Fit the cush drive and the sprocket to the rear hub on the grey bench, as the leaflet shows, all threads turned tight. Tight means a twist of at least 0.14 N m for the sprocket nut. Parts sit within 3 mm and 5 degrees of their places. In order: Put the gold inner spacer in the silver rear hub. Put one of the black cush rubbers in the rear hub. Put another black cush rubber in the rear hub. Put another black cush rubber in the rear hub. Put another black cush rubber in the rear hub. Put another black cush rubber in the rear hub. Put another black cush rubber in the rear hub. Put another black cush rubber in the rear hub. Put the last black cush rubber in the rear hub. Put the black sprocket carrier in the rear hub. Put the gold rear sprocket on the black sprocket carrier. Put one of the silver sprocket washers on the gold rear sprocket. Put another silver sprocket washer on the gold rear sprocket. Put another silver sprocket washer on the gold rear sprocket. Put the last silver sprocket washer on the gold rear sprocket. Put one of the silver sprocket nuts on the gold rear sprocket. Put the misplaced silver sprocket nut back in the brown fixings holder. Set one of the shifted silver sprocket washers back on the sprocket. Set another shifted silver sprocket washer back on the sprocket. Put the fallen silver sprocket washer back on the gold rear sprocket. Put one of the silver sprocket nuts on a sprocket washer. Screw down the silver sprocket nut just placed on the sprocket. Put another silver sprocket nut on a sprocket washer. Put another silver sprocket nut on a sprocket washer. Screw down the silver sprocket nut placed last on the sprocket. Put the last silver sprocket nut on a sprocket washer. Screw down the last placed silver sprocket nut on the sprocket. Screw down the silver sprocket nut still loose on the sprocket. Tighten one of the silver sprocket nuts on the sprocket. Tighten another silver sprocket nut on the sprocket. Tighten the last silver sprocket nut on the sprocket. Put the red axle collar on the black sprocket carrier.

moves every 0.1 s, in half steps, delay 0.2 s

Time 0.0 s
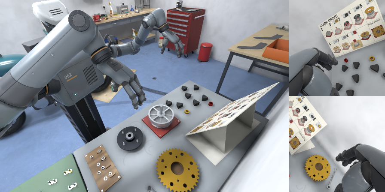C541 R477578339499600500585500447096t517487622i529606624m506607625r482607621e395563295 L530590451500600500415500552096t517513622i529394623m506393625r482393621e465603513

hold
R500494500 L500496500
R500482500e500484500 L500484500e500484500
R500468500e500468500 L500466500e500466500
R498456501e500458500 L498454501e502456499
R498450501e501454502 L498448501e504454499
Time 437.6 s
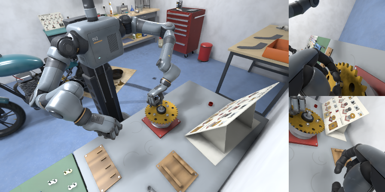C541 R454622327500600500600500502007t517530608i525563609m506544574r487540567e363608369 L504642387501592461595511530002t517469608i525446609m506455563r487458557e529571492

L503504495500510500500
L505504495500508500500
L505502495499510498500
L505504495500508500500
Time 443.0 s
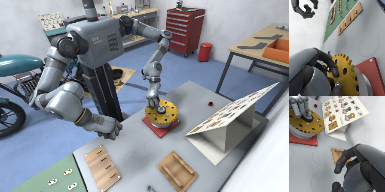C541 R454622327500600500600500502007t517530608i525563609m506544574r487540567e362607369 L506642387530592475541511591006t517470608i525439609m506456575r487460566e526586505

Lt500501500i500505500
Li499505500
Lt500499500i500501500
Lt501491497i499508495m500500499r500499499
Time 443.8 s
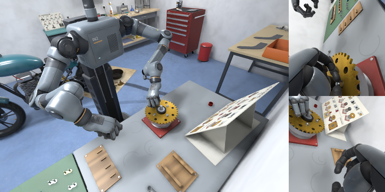C541 R454622327500600500600500502007t517530608i525563609m506544574r487540567e362607369 L506642387530592475541511591002t517470607i525446608m506456573r487460564e526585505

L500500500500516500500i498526477m500500497r500500497
L500502500500522500500t505470481m500500497r500500497
L502502499502524499500i498527475m500500497r500500497
L502502499502520499500
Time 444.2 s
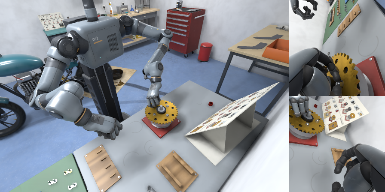C541 R454622327500600500600500502007t517530608i525563609m506544574r487540567e362607369 L506642387529592473546511588001t517469608i525446610m506456570r487460561e527583505

L502504499500514500500m500500497r500499498
L500500500500498500500
hold
Lt506471480m500499498r500499499
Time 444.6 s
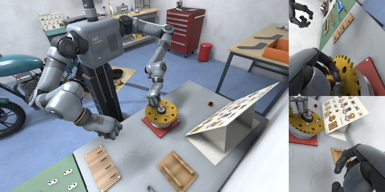C541 R454622327500600500600500502007t517530608i525563609m506544574r487540567e362607369 L506642387525592470557511581001t517468608i525446610m506456567r487460558e529576503

hold
hold
Lt504475485i498523481r500499499
Lt501490495i499510494r500499500
Lt500501500i500499500m500500501r500501500
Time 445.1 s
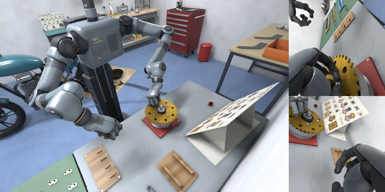C541 R454622327500600500600500502007t517530608i525563609m506544574r487540567e362607369 L506642387526592471554511583001t517468608i525446610m506455564r487458557e528578504

Lr500501501
Lt500502500i500497500
Lt500503500i500497500
Lt500506500i500493500m500501501r500500501
Li501492499m500501505r500501505
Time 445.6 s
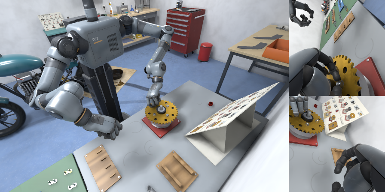C541 R454622327500600500600500502007t517530608i525563609m506544574r487540567e362607369 L506642387526592471555511583004t517470608i525444610m506455565r487458557e528578504

Lt500501499m500501507r500501505
Lt500498499m500501507r500501506
Lt500497499i500499500m500500505r500500505
Lt500498500m500499503r500500504
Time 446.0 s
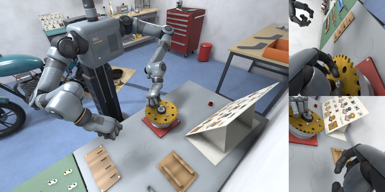C541 R454622327500600500600500502007t517530608i525563609m506544574r487540567e362607369 L506642387526592471555511583011t517474608i525437609m506457569r487459561e528578504

Lm500499502
hold
Lm500500501
L500500500t500499500i500502500
L500500500500498500500t500496500i499505500
L501502498
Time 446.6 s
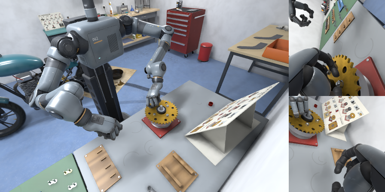C541 R454622327500600500600500502007t517530608i525563609m506544574r487540567e362607369 L506642387526592471555511583009t517472608i526436609m506456574r487460566e528578504

L499502498500498500500i499505500
Lt500502500i499505500
Li499505500
Li499505500
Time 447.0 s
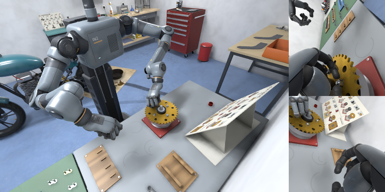C541 R454622327500600500600500502007t517530608i525563609m506544574r487540567e362607369 L506642387526592471554511584004t517469608i525441609m506456575r487460566e528579504

Li499505500
Lt501490496i499508495m500500499r500500499
Lt503479490i499516487m500500497r500500497
Lt504475487i498519484
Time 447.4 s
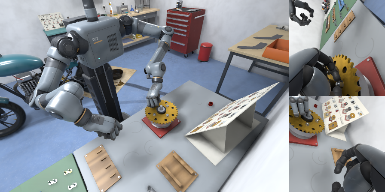C541 R454622327500600500600500502007t517530608i525563609m506544574r487540567e362607369 L506642387526592471554511584004t517471608i525446609m506456575r487460566e528579504

Li499519484m500500497r500500497
Lt505473485i498522482m500500497r500500497
L500502500500504500500i498523481m500500497
L500502500500510500500t505472484m500500497r500500497
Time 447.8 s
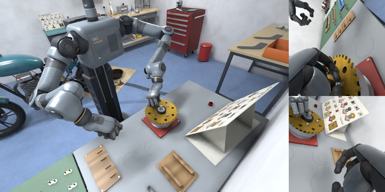C541 R454622327500600500600500502007t517530608i525563609m506544574r487540567e362607369 L506642387526592471553511584002t517469608i525447609m506456572r487460563e528579504

L502502499500514500500t505472483i498524479m500500497r500500497
L502504499500516500500
L502504499500514500500t505471482i498525478m500500497r500499498
L502504499502510499500
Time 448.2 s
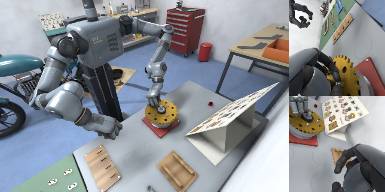C541 R454622327500600500600500502007t517530608i525563609m506544574r487540567e362607369 L506642387524592470558511581001t517469608i525446610m506456568r487459560e529576503

L502504499502508499500t505471481i498526476m500500497r500499499
L502500499500500500500
Lt505470480i498526475m500499499r500499499
hold
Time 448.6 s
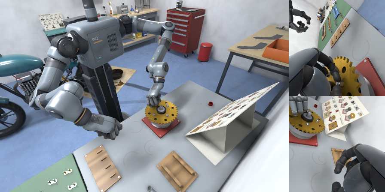C541 R454622327500600500600500502007t517530608i525563609m506544574r487540567e362607369 L505642387522592468564511576001t517469608i525446610m506456565r487458558e530571501

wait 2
Lt505472482i498525477m500500499
Lt502486493i499513491
Lt500501500i500500501m500500501
Li500499500m500500501
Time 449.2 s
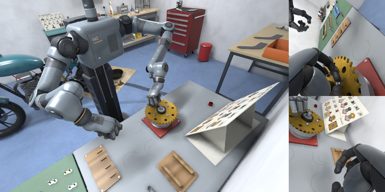C541 R454622327500600500600500502007t517530608i525563609m506544574r487540567e362607369 L506642387522592468562511577001t517468608i525446610m506455564r486458557e530572502

Lt500502500i500498500
L500502500t500503500i500497499
Lt500505500i500496500
Lt500506500i501490499m500501504r500501504
